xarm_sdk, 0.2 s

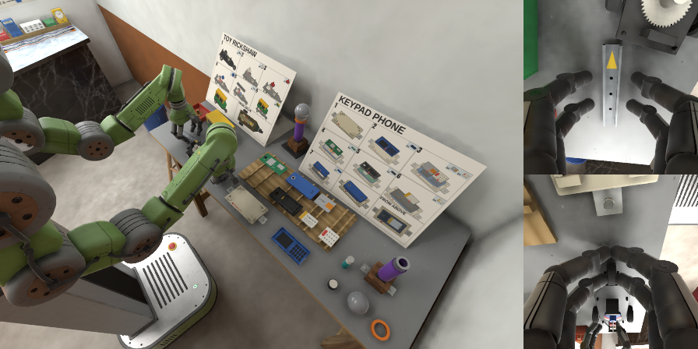R 445 -38 26, 0 31 -95, -100 -2 -1, 0, tips 18 -6 146, 18 7 146, -18 12 146, -18 -11 147. L 458 217 20, 0 0 -100, -97 -25 0, 41, tips 18 29 146, 18 -28 147, -18 -27 147, -18 27 147. Base. Camera 259 -537 721, 35 47 -81, 79 -61 -1
right.set_servo_cartesian([445.2, -38.2, 25.6, -179.6, 18.0, -88.9])
right.set_gripper_position(0)
right.move_thumb(18.4, -6.1, 146.2)
right.move_index(18.4, 6.8, 146.0)
right.move_middle(-18.4, 12.4, 146.4)
right.move_ring(-18.4, -11.4, 146.7)
left.set_servo_cartesian([458.1, 217.3, 19.7, -179.8, 0.0, -75.7])
left.set_gripper_position(274)
left.move_thumb(18.5, 28.8, 146.3)
left.move_index(18.4, -27.8, 146.6)
left.move_middle(-18.4, -27.2, 146.6)
left.move_ring(-18.4, 27.2, 146.5)
base.move(0.0, 0.0, 0.0)

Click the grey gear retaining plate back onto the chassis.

right.set_servo_cartesian([444.9, -38.1, 24.3, -179.6, 17.9, -89.0])
right.move_thumb(18.4, -4.0, 145.2)
right.move_index(18.4, 3.2, 144.4)
right.move_middle(-18.4, 6.0, 144.2)
right.move_ring(-18.4, -4.8, 144.5)
left.set_servo_cartesian([457.6, 217.3, 15.0, -179.7, -0.1, -75.8])
left.set_gripper_position(220)
left.move_thumb(18.5, 24.8, 146.3)
left.move_index(18.4, -22.8, 146.6)
left.move_middle(-18.4, -22.2, 146.6)
left.move_ring(-18.4, 22.2, 146.5)
base.move(0.1, 0.0, 0.0)
